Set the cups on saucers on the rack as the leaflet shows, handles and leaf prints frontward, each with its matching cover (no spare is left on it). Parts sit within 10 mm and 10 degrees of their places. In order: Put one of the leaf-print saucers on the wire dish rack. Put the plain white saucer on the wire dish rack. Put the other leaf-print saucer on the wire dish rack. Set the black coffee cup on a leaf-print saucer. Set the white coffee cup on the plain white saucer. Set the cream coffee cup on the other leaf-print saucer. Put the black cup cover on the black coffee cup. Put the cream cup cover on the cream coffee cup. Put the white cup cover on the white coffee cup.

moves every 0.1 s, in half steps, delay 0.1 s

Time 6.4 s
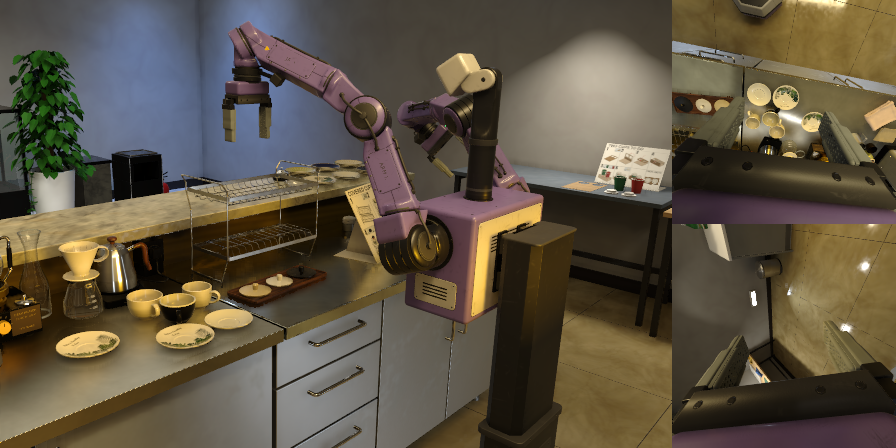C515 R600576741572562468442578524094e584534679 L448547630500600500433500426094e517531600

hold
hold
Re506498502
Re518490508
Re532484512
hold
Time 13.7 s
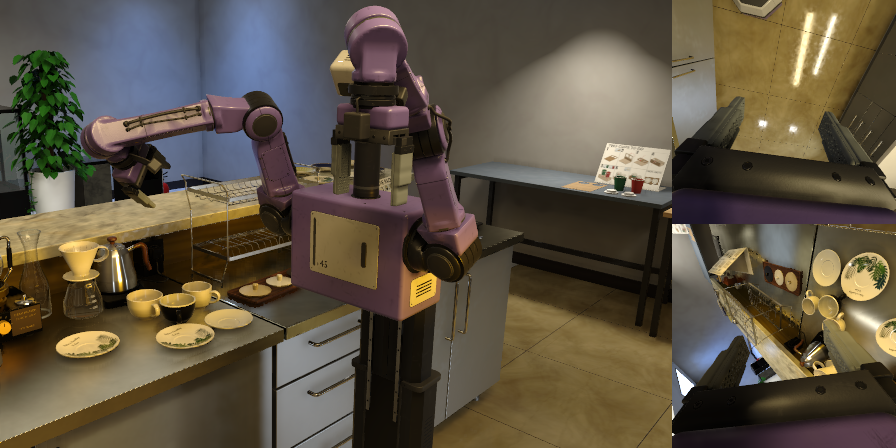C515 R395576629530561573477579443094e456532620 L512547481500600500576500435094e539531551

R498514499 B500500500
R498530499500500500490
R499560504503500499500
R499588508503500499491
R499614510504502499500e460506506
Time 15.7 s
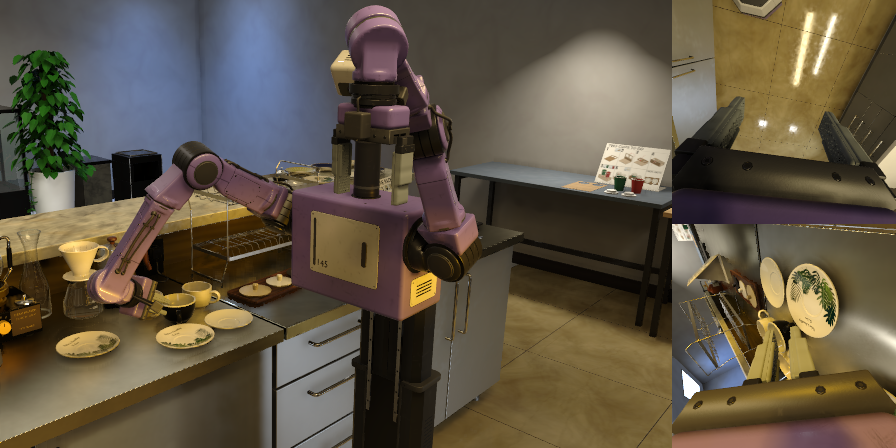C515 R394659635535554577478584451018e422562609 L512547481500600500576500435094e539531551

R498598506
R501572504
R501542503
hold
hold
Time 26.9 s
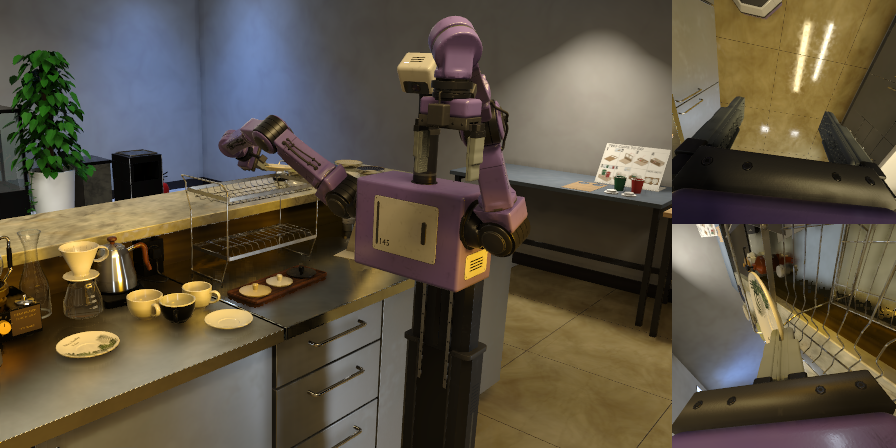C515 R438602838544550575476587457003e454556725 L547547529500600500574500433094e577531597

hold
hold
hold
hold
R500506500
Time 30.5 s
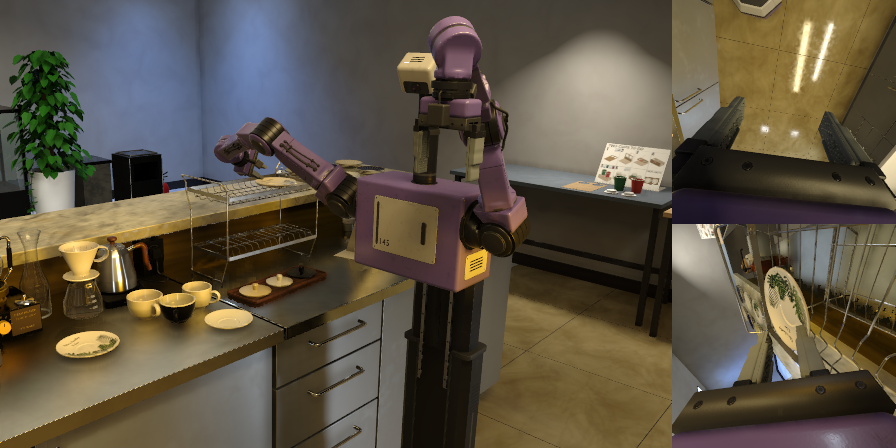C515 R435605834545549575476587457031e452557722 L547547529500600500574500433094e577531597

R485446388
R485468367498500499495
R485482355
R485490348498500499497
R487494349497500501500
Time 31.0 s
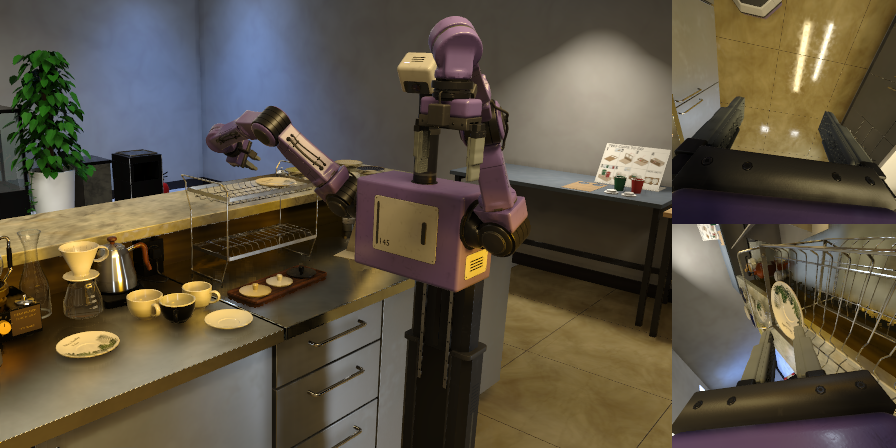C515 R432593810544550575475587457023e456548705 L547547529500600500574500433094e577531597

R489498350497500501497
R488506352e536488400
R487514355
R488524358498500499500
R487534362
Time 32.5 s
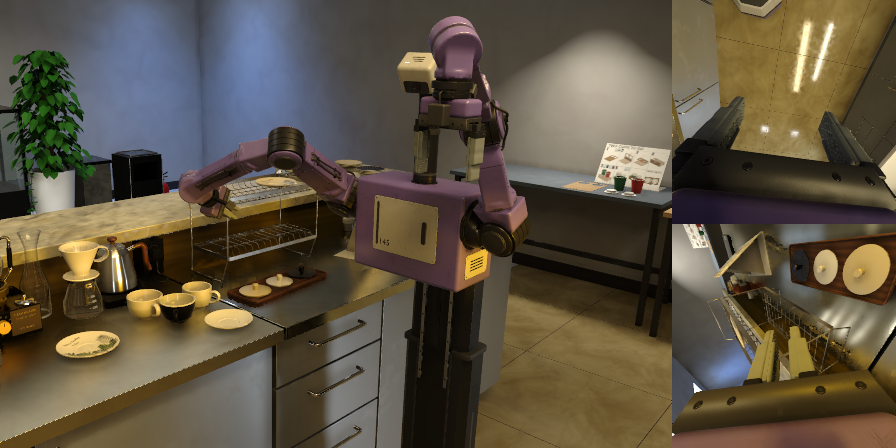C515 R424621733541553574474585454017e469556657 L547547529500600500574500433094e577531597

R490604386
R490604386
R490604386496500501500
R490602386
R491602388496500501500
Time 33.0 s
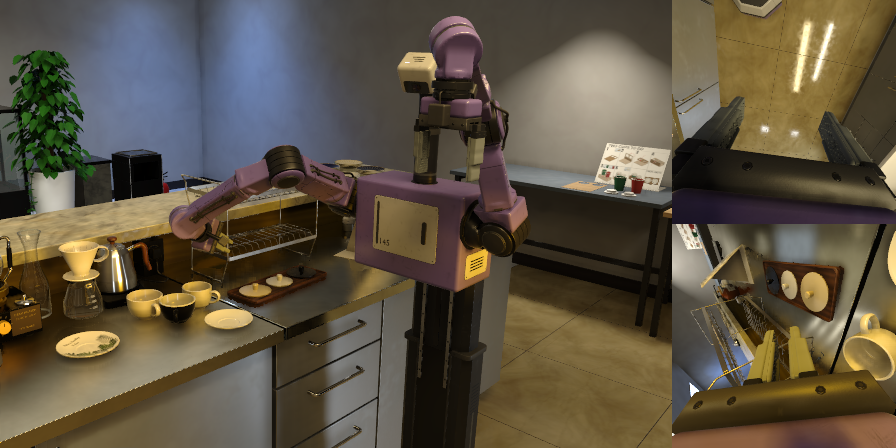C515 R422641710540553574474584453017e469566649 L548547529500600500574500433094e577531597

R491602388
R489602388497498501500
R489602388
R489600389
R490598394497500501500
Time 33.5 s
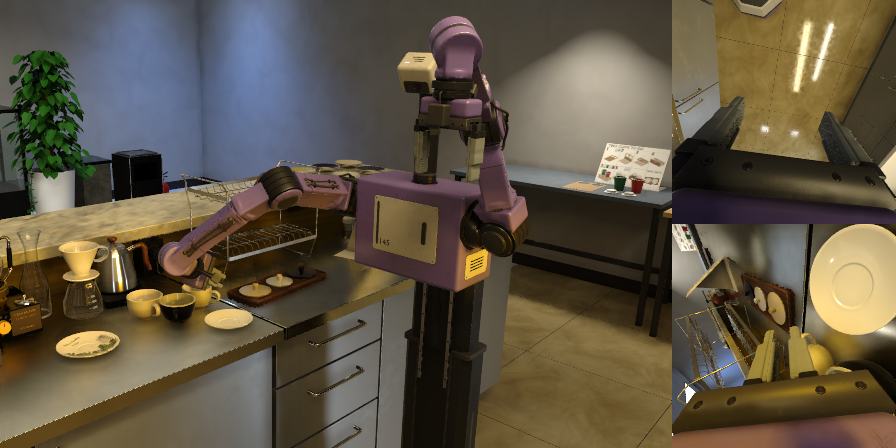C515 R420660688539554574475584452017e466579646 L548547529500600500574500433094e577531597

R493590403
R493578416
R495560436497500501500
R496542455
R498526474
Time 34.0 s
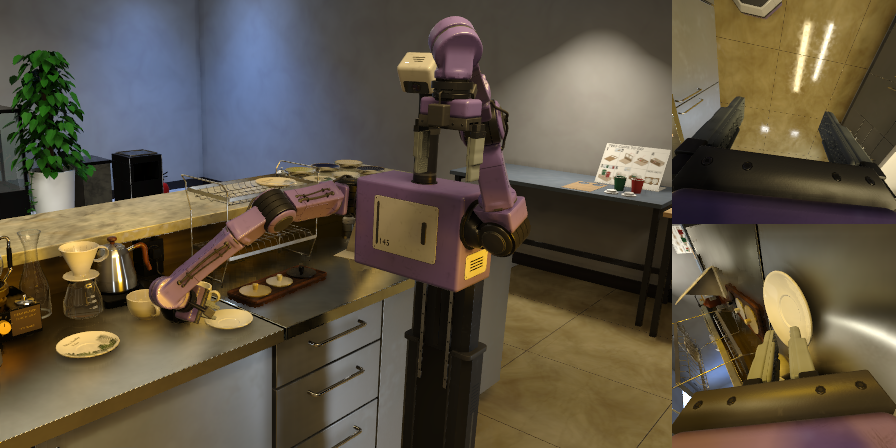C515 R418675672539555574475584452017e462594647 L547547529500600500574500433094e577531597

hold
hold
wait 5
R498500499
hold
hold
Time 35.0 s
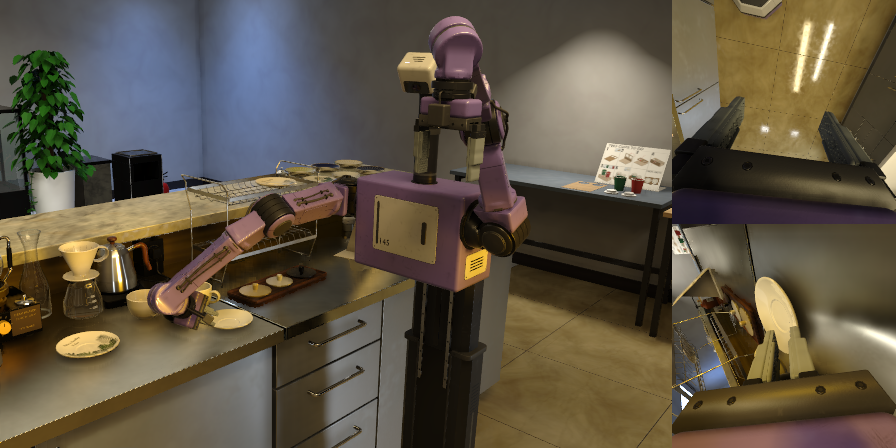C515 R418678669538556574474583451017e461597647 L548547529500600500574500433094e577531597

hold
R499506502503500499500
R501512503508500496500
R501526503515500492500
R503536505522500490500
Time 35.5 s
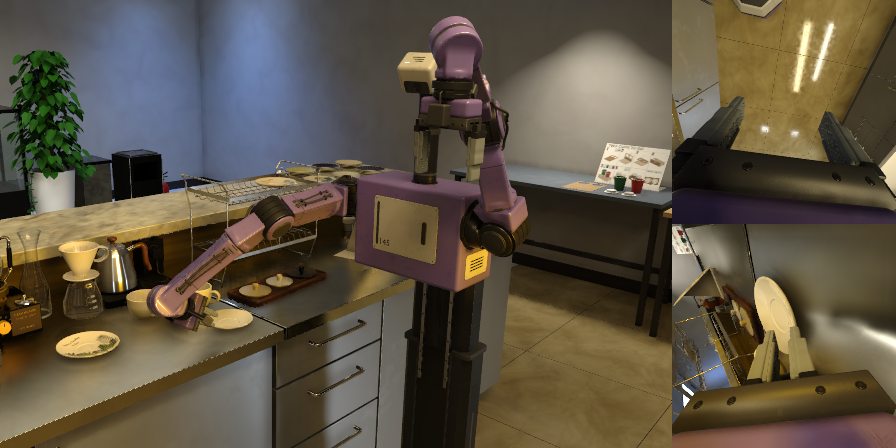C515 R418679669539554575475584453017e461599648 L548547529500600500574500433094e577531597

R504538514523500488500
R507532519519500491500
R511520526513500493500
R514510530
R514502528
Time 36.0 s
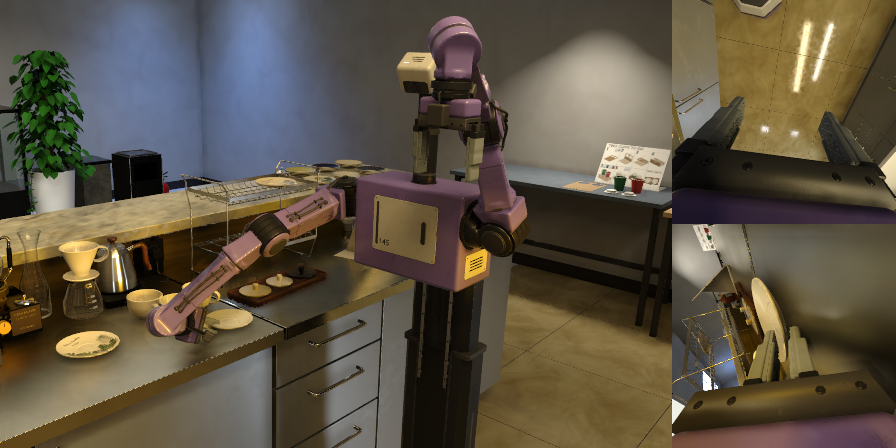C515 R419685671542542581480591463017e458612653 L547547529500600500574500433094e577531597

R514500523
hold
hold
hold
R501500503500500500483
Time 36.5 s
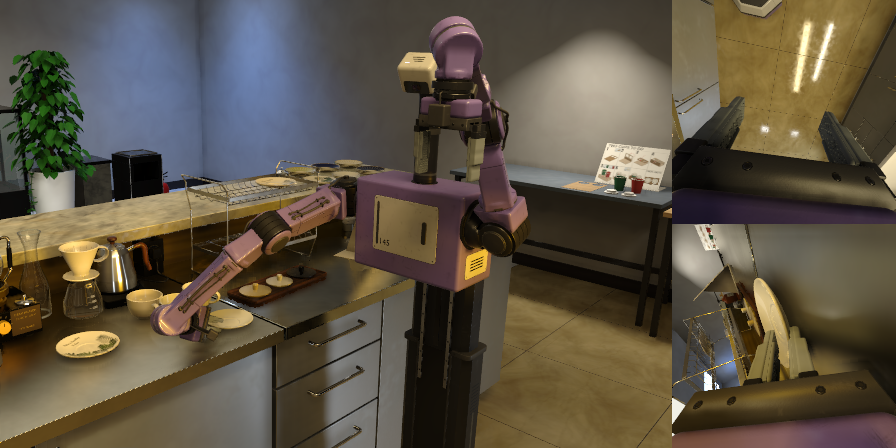C515 R421685675542541581481591464017e459610651 L548547528500600500574500433094e577531597

hold
hold
hold
hold
R500498500
hold
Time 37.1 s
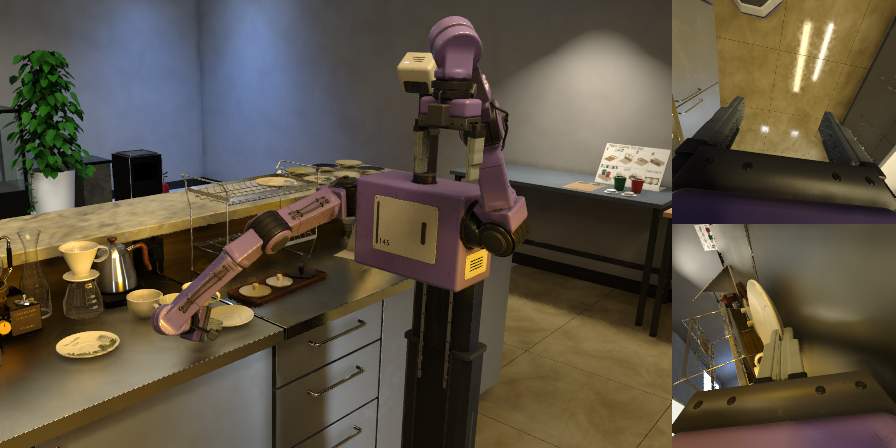C515 R421685675542541581481591464003e459609651 L547547529500600500574500433094e577531597

hold
R497496495
R493490487
R490474478500500500500
R487454475497500501500
R488420479493500502500
R492394491491500503500
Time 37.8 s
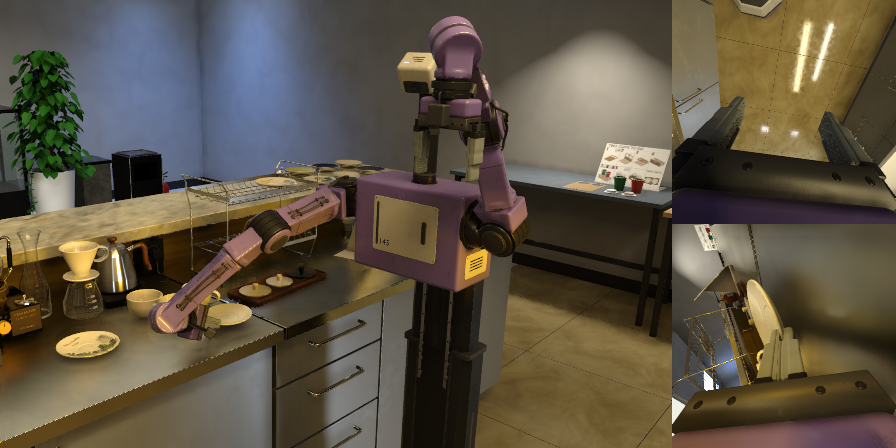C515 R419682673542542581480591463003e459608651 L547547529500600500574500433094e577531597

R498376514492500506500e532380466
R502374539492502504500e535380475
R507376565495504503500
R507382584497506501500
R508386595497508501500
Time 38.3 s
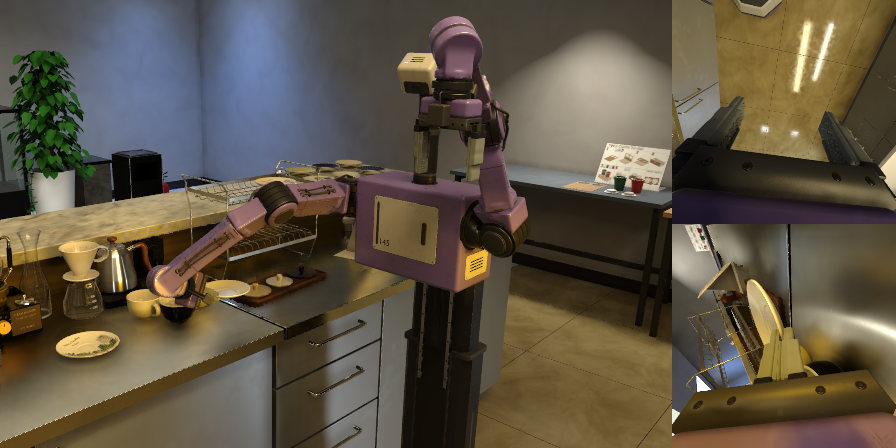C515 R419661675541548578477588458003e464587646 L548547528500600500574500433094e577531597

R508388599497508501500
R510388602497508501500
R510388600497506501500
R510388600497506501500
R510388600497506501500
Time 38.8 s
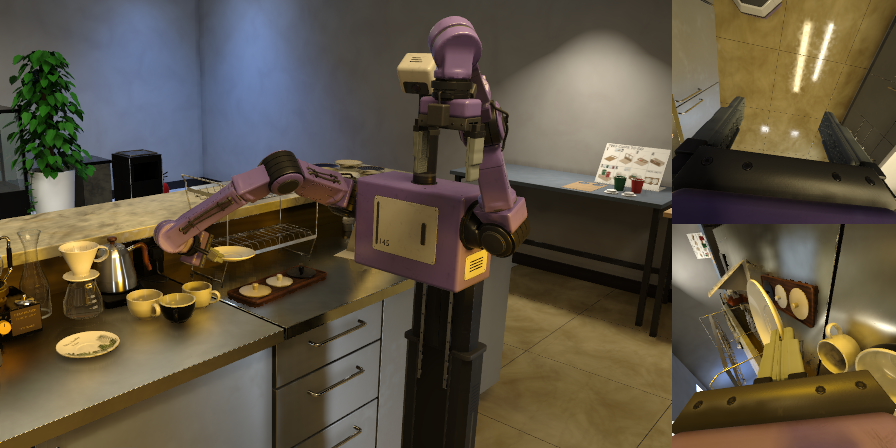C515 R420639694544551574474586456003e468568649 L547547529500600500574500433094e577531597

R510390602497508501500
R510390602
R510390602499508502500
R510392602499506502500
R510398602497508501500
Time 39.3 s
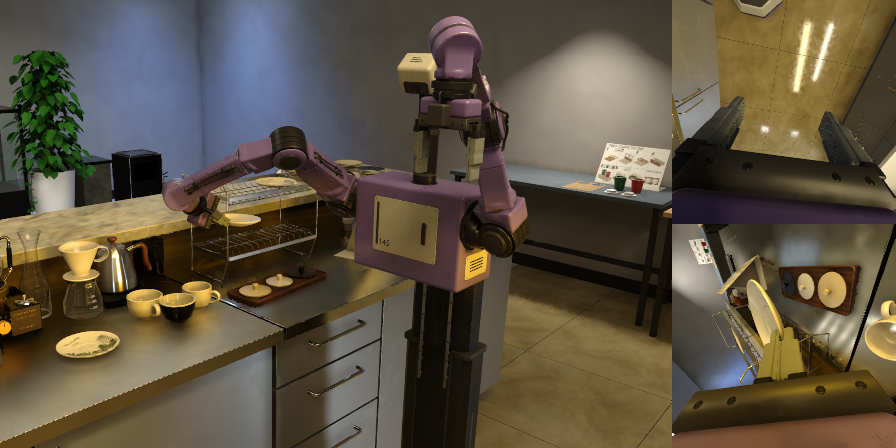C515 R421620712546553571471585455003e471554657 L547547529500600500574500433094e577531597

R509404606
R509414610497506501500
R510424614499506502500
R511436619499508502500
R511444623497508501500
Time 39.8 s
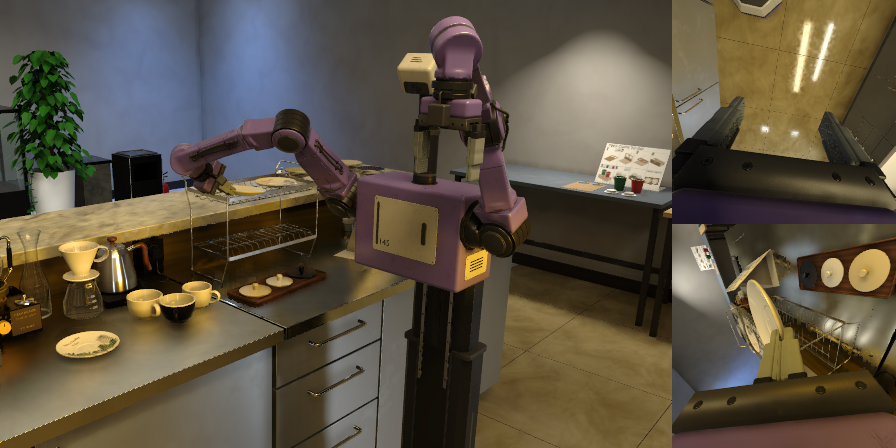C515 R423600734549556567468583455003e471545667 L547547529500600500574500433094e577531597

R509456629497506501500
R510466633497506501500
R511476638499506502500
R512484642499506502500
R511490644499506502500
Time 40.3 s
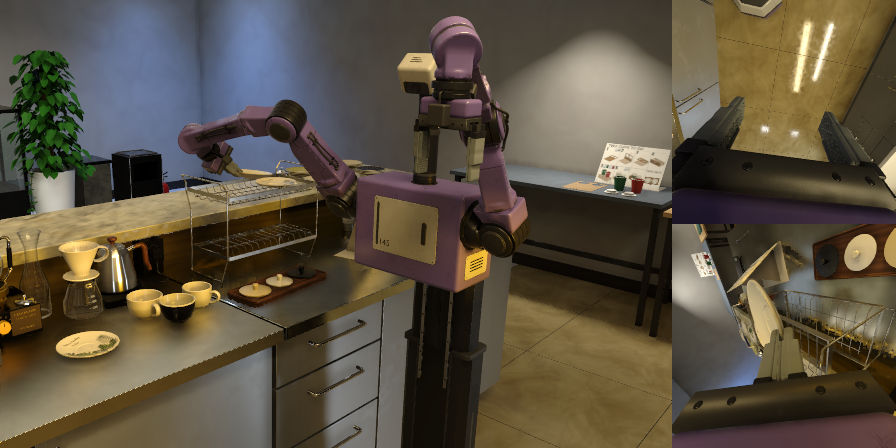C515 R425592757551558564465582454003e467541682 L547547529500600500574500433094e577531597

R512494647499506502500
R512496647499506504500
R510496646499504504500
R510496635499504504500e481518605
R508496620499504502500
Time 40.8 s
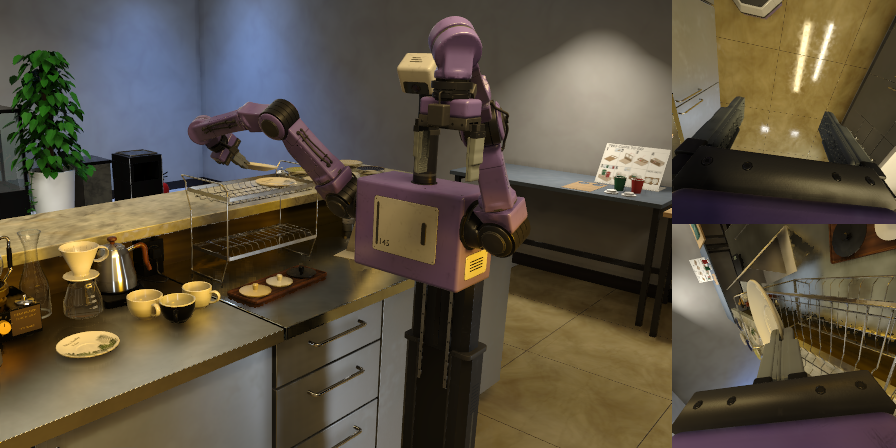C515 R427590785553560560461580455003e461542701 L547547529500600500574500433094e577531597

R506498592
R505498564
R502498534502500501500
hold
hold
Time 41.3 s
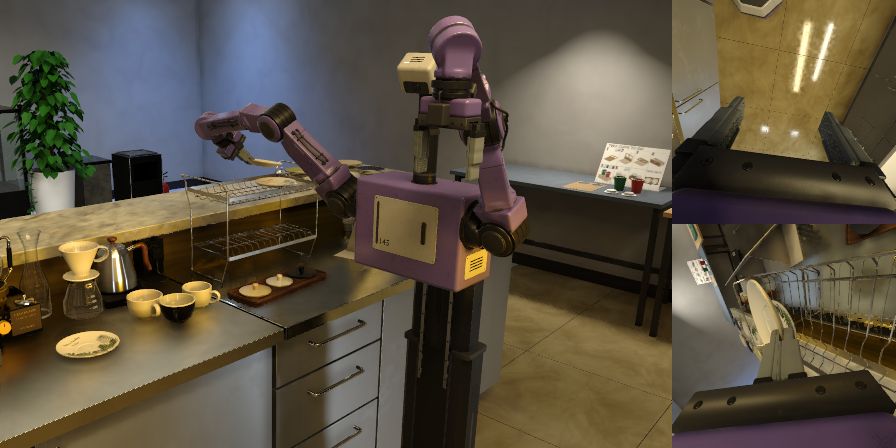C515 R429590806554561558459579455003e459546715 L547547529500600500574500433094e577531597

R500498500
hold
hold
R500512500
R498528499
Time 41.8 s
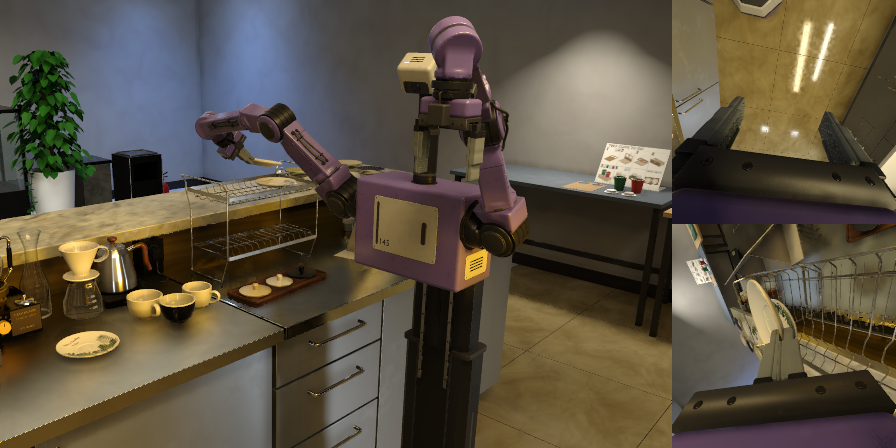C515 R429590806554561558459579455003e459546715 L547547529500600500574500433094e577531597

R496556499
R494576498
R494576498
R494562498
R496538499
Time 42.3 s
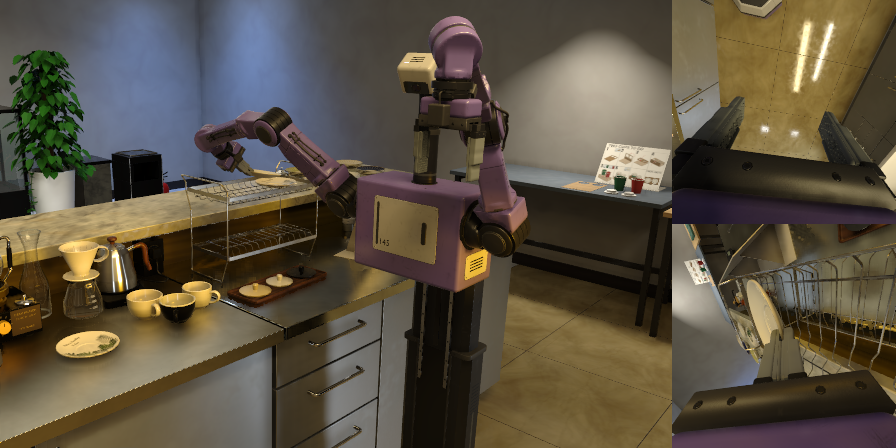C515 R428601806554561558459579455003e456549715 L547547529500600500574500433094e577531597

hold
hold
hold
hold
hold
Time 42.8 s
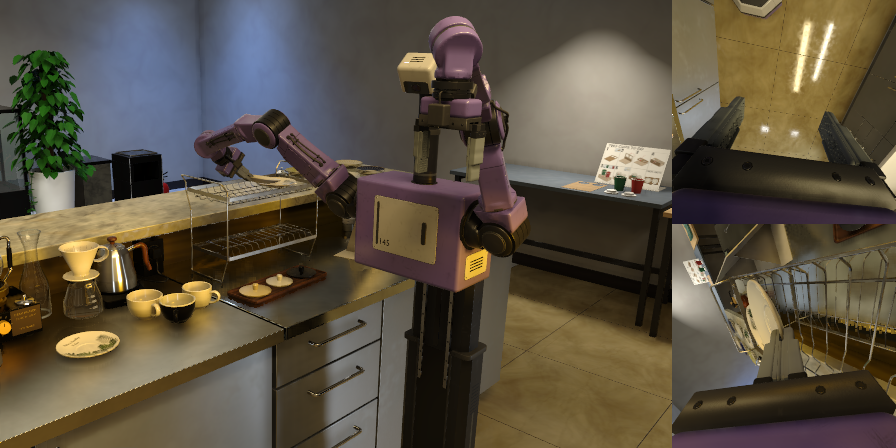C515 R427605806554561558459579455003e455551716 L548547529500600500574500433094e577531597

R500506500
R501514498
R503530499
R503540499500500500500
R506544502
R508538502
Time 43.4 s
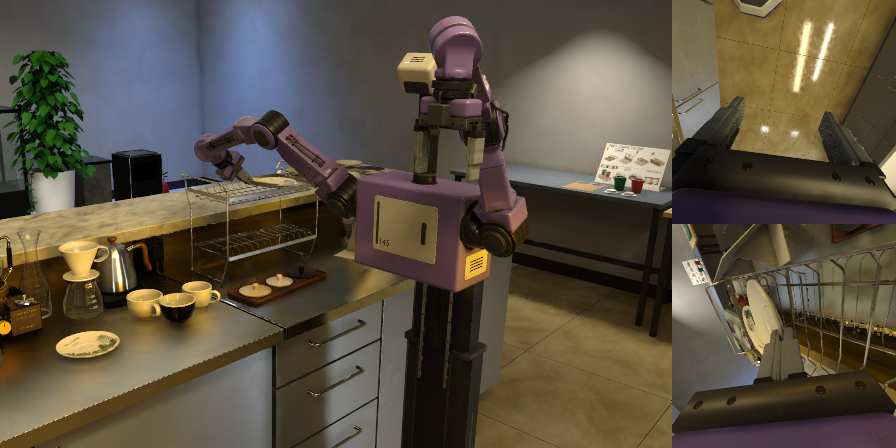C515 R427609806553561558459579455003e454552716 L548547529500600500574500433094e577531597

R509528505
R508518502
hold
hold
hold
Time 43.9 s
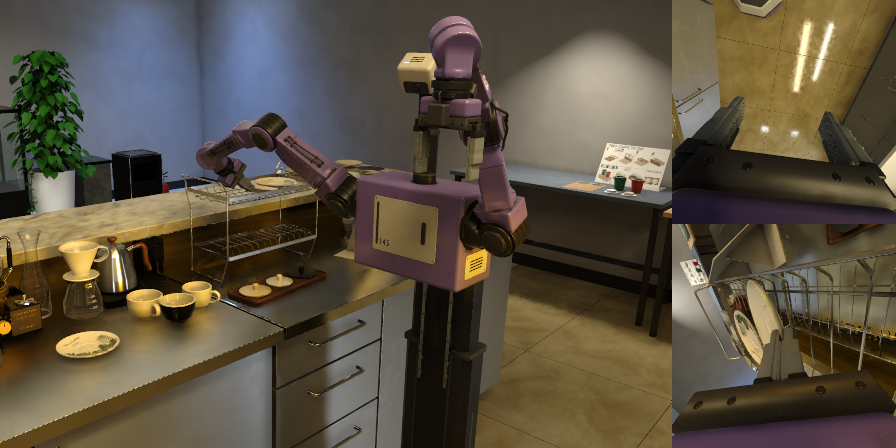C515 R429614807553562558459579455003e453553716 L547547529500600500574500433094e577531597

hold
R500500500500500500531
hold
hold
hold
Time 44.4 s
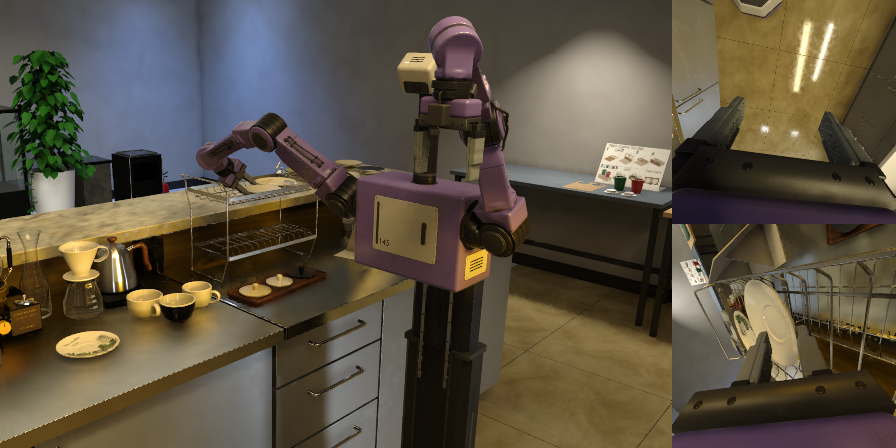C515 R429615807553561558459579455034e453553716 L547547529500600500574500433094e577531597

hold
R497496497
R492488491
R485474483e507490498
R480456477
R476426471
R475404467500498500500
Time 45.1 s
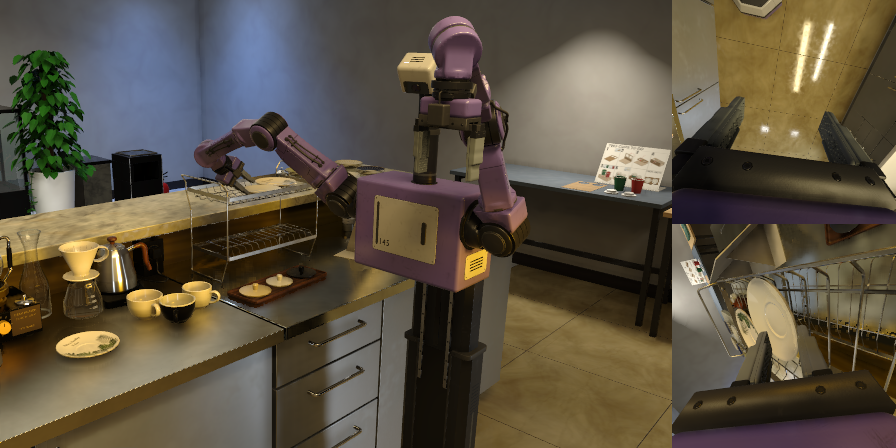C515 R427612805553561558459579455034e453552715 L547547529500600500574500433094e577531597

R470400450500492500500
R465416430500484500495
R459442403501474498500
R455466383501466498500
R449482369503460499500e541460404
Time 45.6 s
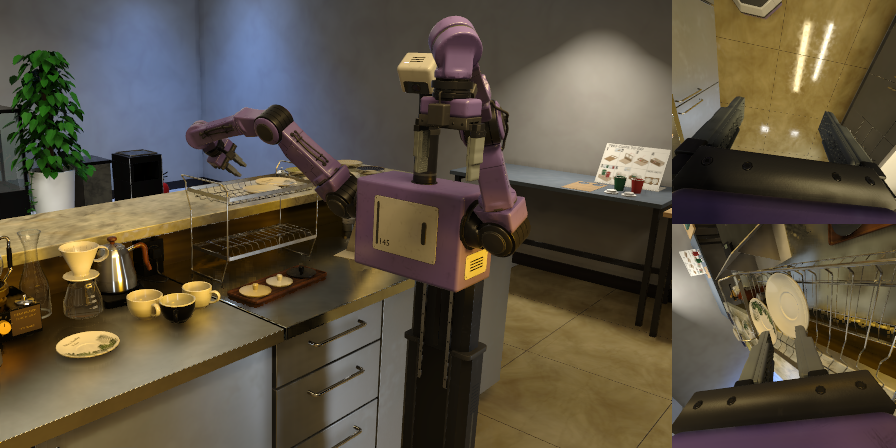C515 R421595794549561562462579452029e457546708 L548547529500600500574500433094e577531597

R449490364503456499495
R447494362503456499500
R449496362501456498497
R449500362501456498500
R449506364501456498500
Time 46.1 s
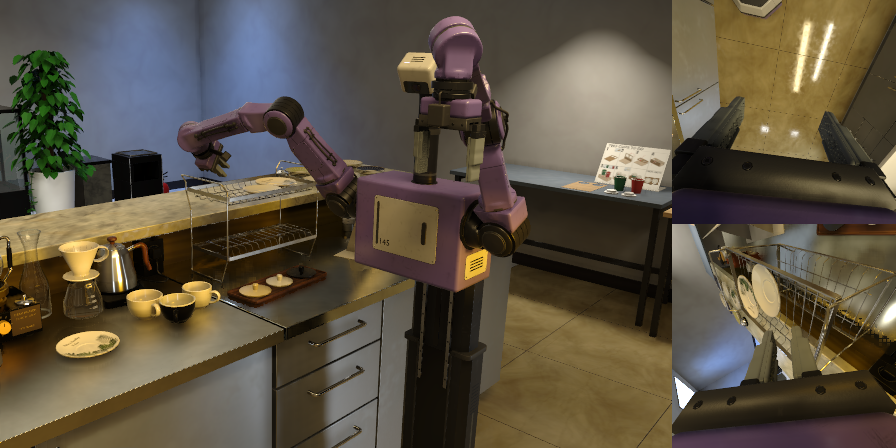C515 R410593768530560574478580445021e466540689 L548547529500600500574500433094e577531597

R448516366503456499500
R449524369502456501497e539498443
R451534371502456501500
R452542374500456500500
R453552376500454500500
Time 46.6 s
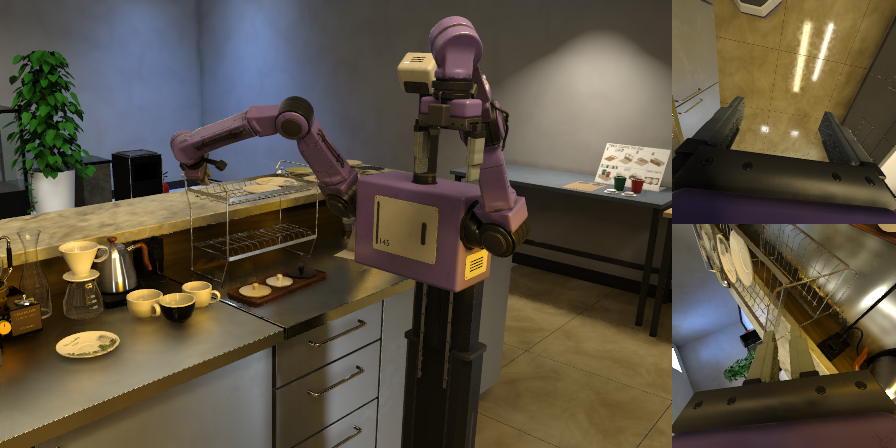C515 R401595744509558581494581442018e474539675 L547547529500600500574500433094e577531597

R455562379500454500500
R456574381502454501500
R457582384502456501500
R458590386502456501500
R458594388500454500500e499534456
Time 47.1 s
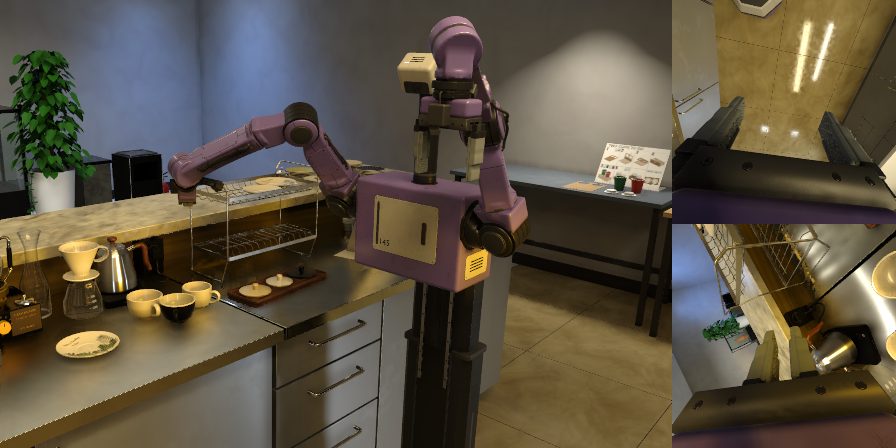C515 R391608718482557580513582444018e477542665 L548547529500600500574500433094e577531597

R458596386500454500500e497538455
R460596387500454500500e496544455
R460596387501454503500e495552450
R459596384501454503500
R459596384501454503500
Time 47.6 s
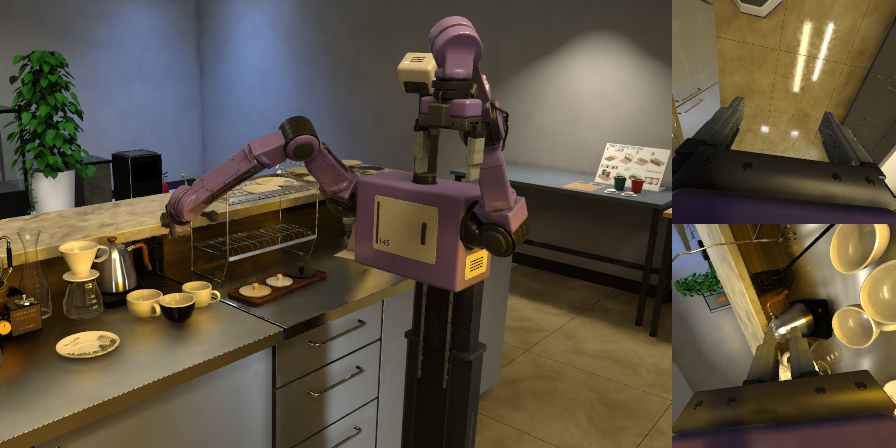C515 R384624698461556573527583451018e477551656 L548547529500600500574500433094e577531597

R460598382500454500500
R461598385500454500500
R460596382499454502500
R460596382501454503500
R462596381501454503500
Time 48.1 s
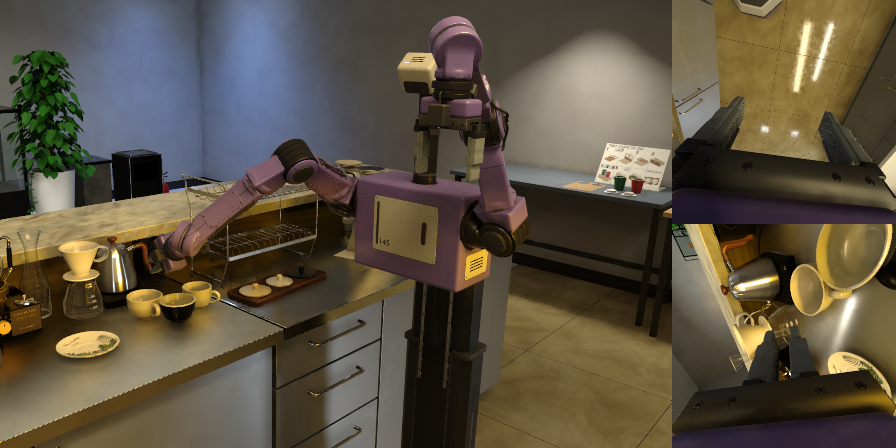C515 R375645674439555556541583463018e476564646 L548547529500600500574500433094e577531597

R462596381499454502500
R462596381499454502500
R463592385499458502500
R465590390499462502500
R470580402499472504500
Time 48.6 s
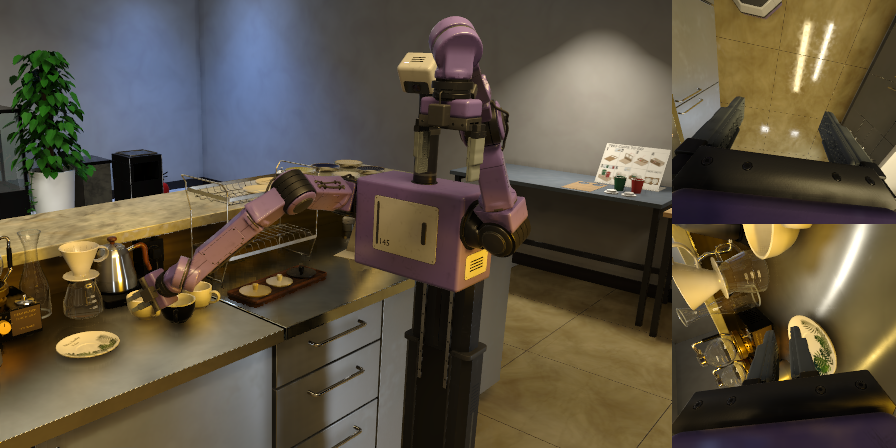C515 R368662653425554538549584476018e474582640 L548547529500600500574500433094e577531597

R473570418
R480552437
R484536457499496502500
R489520475
hold
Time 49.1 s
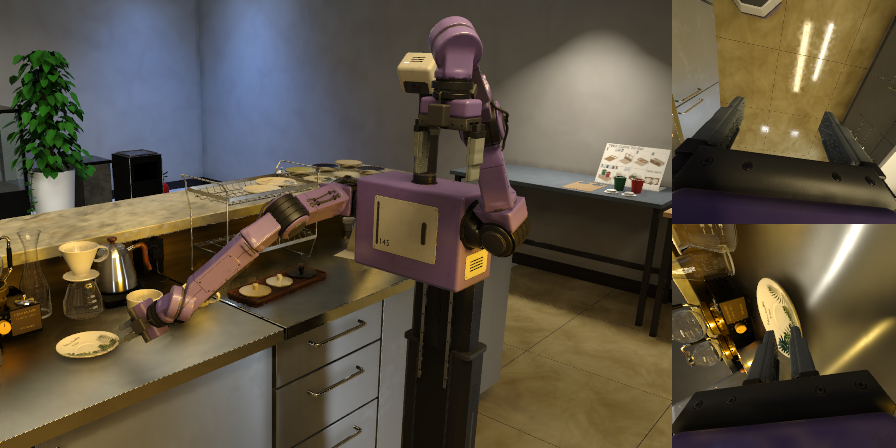C515 R363677635420553527550585483018e470596641 L547547529500600500574500433094e577531597

hold
hold
hold
R498504499501500504500
R497512501503500509500
R496524499507500519500
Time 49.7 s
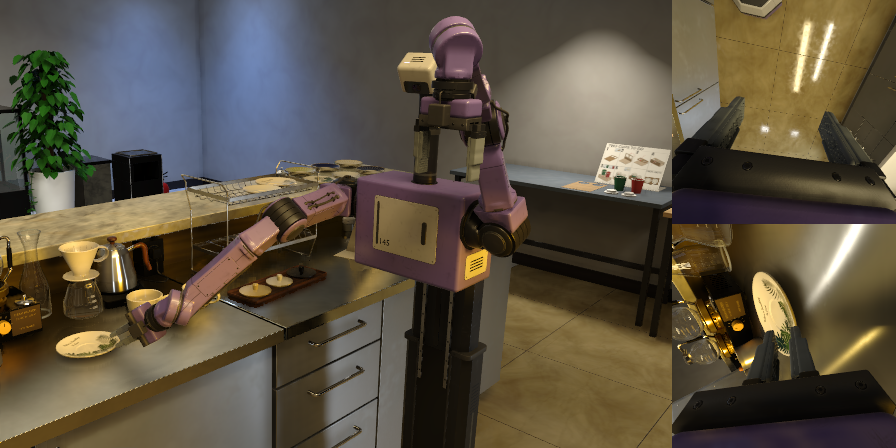C515 R362679634419553526550585483018e469598641 L548547529500600500574500433094e577531597

R494536500509500524500
R486534498509500524500
R479528502507500519500
R470516507
R467508511
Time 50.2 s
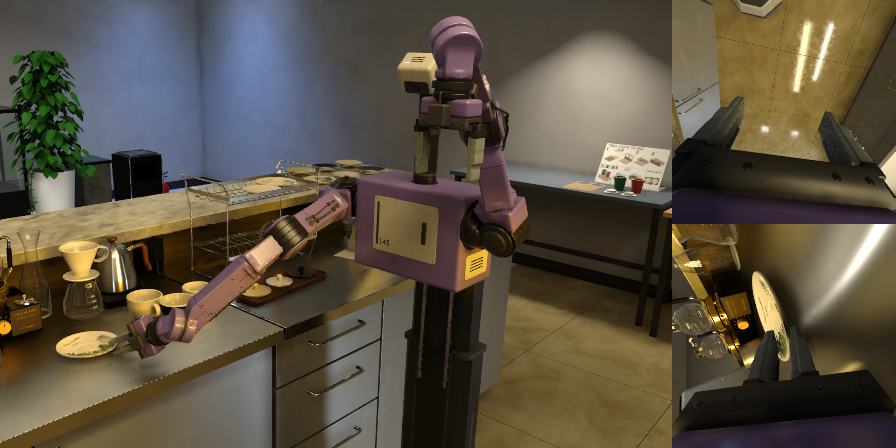C515 R360684634413540529538592488018e470611643 L548547528500600500574500433094e577531597

R471502512
R478500510499500502500
hold
R492500504
hold
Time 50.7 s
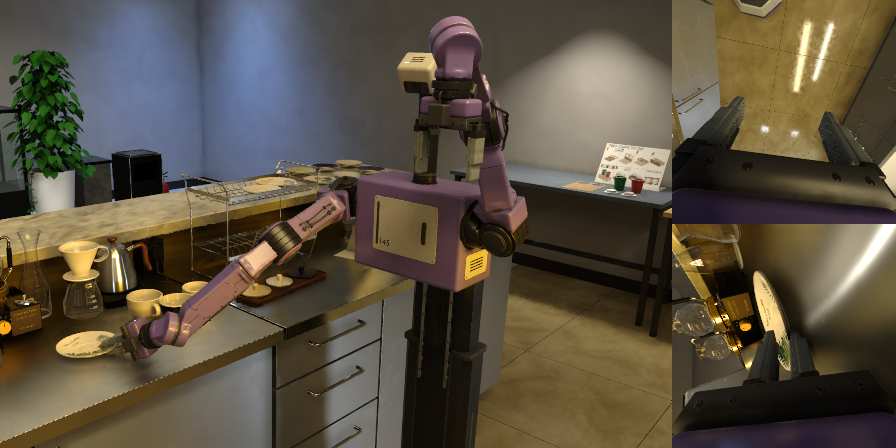C515 R355685635412538529536593488018e466615647 L548547529500600500574500433094e577531597

R498500499500500500482
hold
hold
R500496500
hold
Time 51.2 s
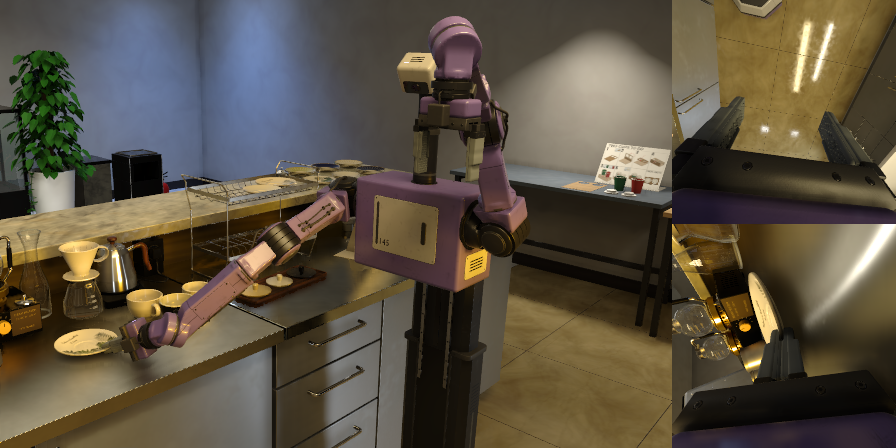C515 R355685635412538529536592488003e466616647 L547547529500600500574500433094e577531597

hold
hold
R500498500
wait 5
R502498501
hold
hold
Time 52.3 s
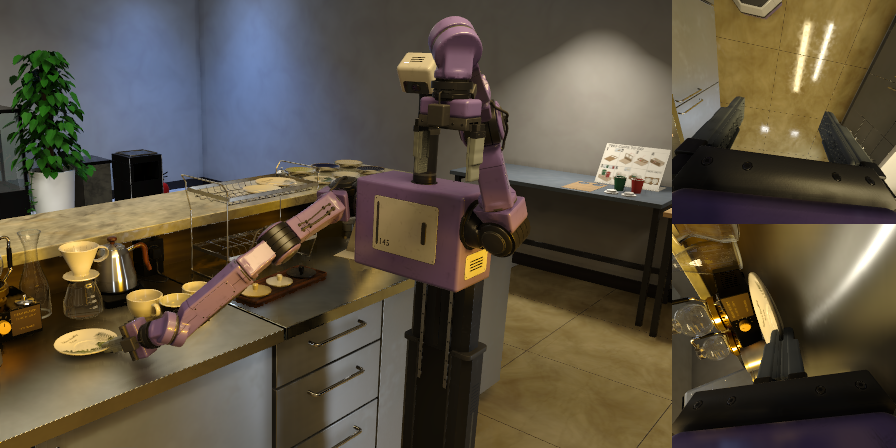C515 R355685635412538529536592488003e465616647 L547547529500600500574500433094e577531597

hold
R509494497
R516488495
R524472491500500500500
R528450492499500497500
R527416496497500495500
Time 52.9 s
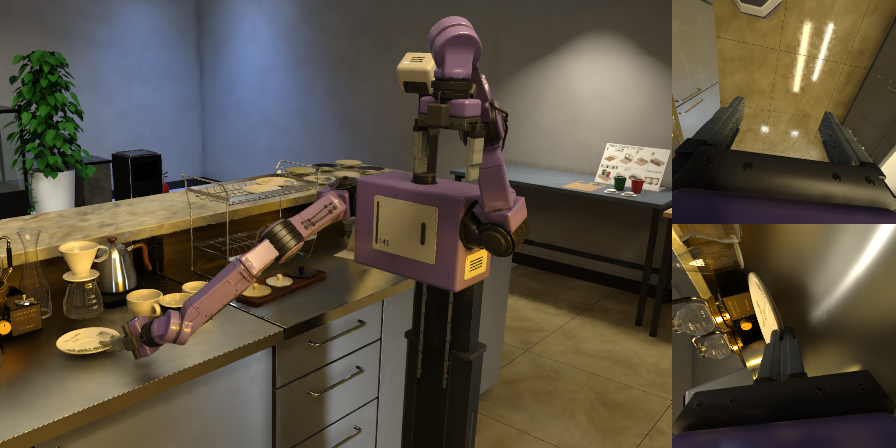C515 R357683635412539529537592488003e468613645 L547547529500600500574500433094e577531597

R520386504499502491500
R512368521499504491500
R506364540498506493500e519368491
R502366559497510495500
R500368573499512497500
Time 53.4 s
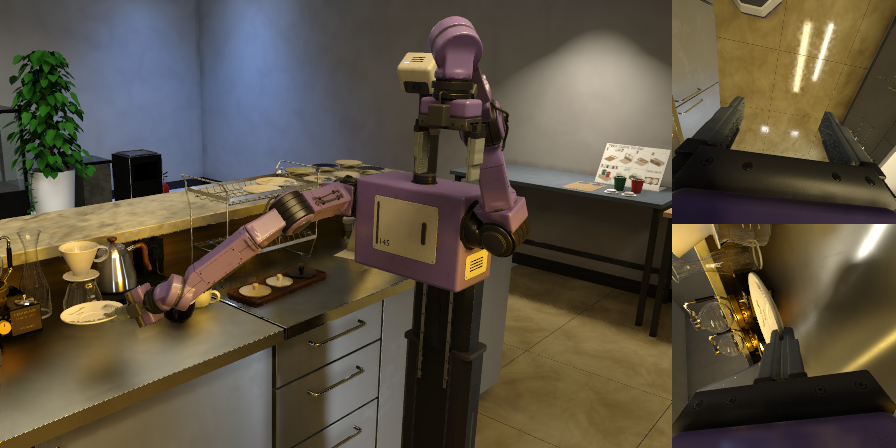C515 R360661637415544529541590486003e474593639 L548547528500600500574500433094e577531597

R499372582499514497500
R500372586501514498500
R500372586501514498500
R499370588501514498500
R497372587500514500500
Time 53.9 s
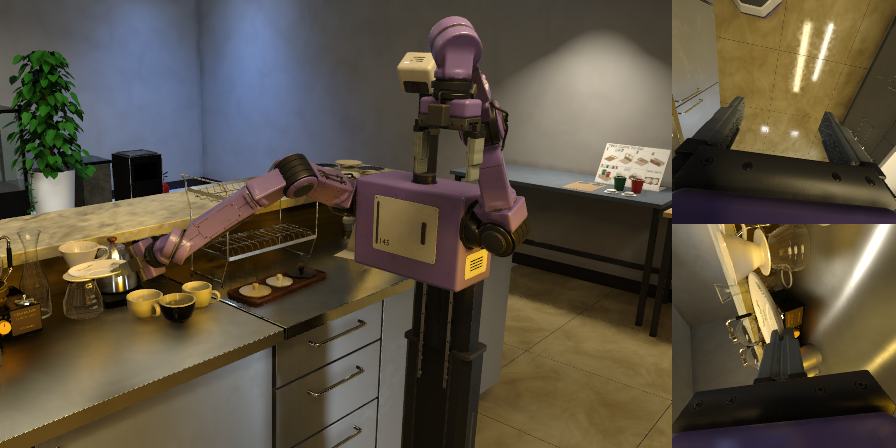C515 R360637653419546536542589481003e476571643 L547547529500600500574500433094e577531597

R497372587498514499500
R499374588498514499500
R499374588500514500500
R499380590500514500500
R499388594500514500500
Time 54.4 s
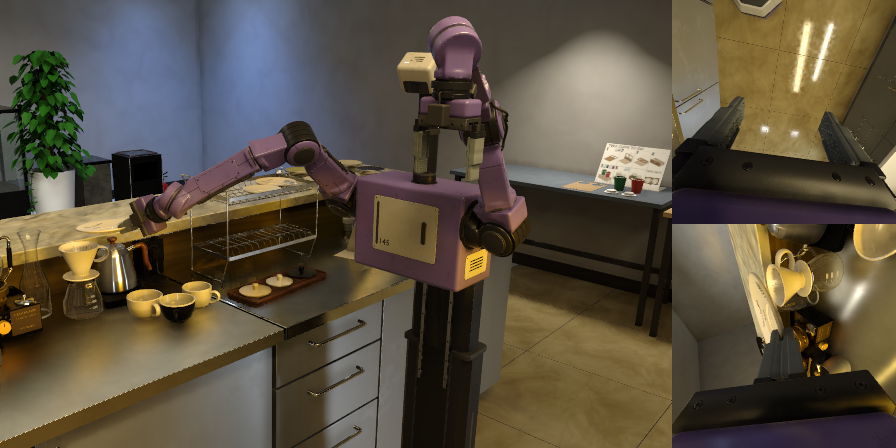C515 R359612670423547543541588477003e477552654 L547547529500600500574500433094e577531597

R500400601501514498500
R499412609501512498500e500448573
R497428616500512500500
R496442625498512499500
R498458633498514499500
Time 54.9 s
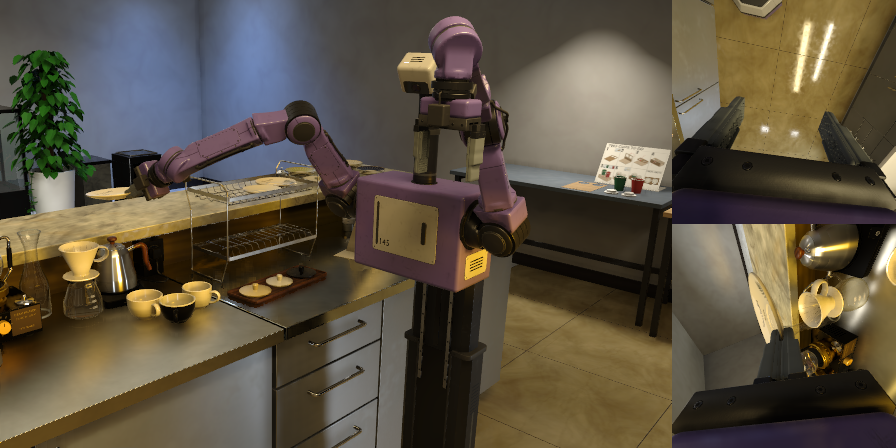C515 R359594690428549549540587473003e478540667 L547547529500600500574500433094e577531597

R498470640500514500500
R498482646500514500500
R498488646500514500500
R498492638500512500500
R499494623500512500500
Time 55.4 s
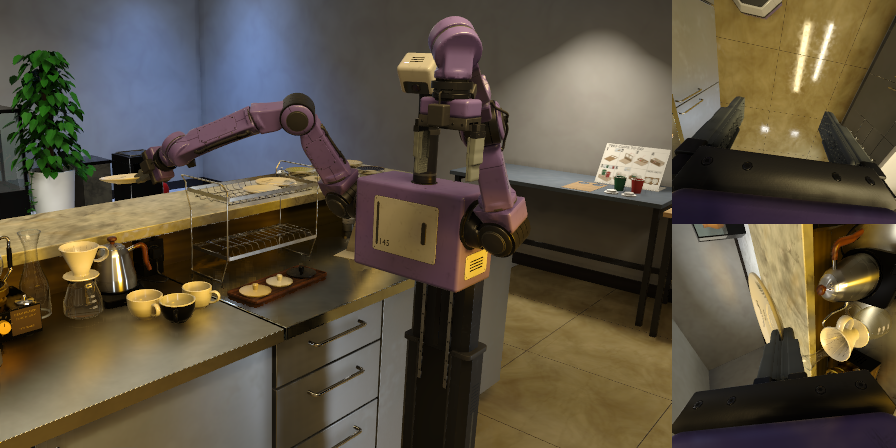C515 R358590718433550555539587468003e475536680 L547547529500600500574500433094e577531597

R501494597
R502496568500506500500
R501496538
hold
hold
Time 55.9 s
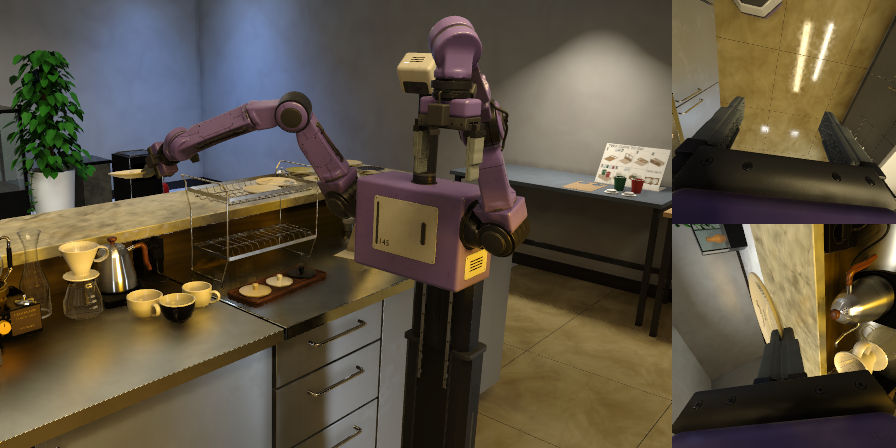C515 R358589734436551558538586466003e472536688 L547547529500600500574500433094e577531597

R502496501
hold
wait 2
B494500500
B484500500
R503498503501500503500 B472500500
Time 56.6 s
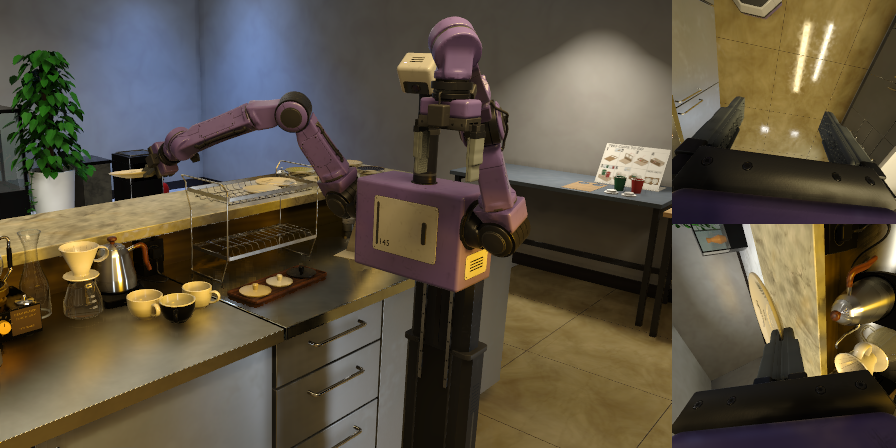C515 R358589734436551558538586466003e472536689 L547548529500600500574500433094e578531597

R510494509 B462500499
B452500499
B444500499
B438500499
B434500499
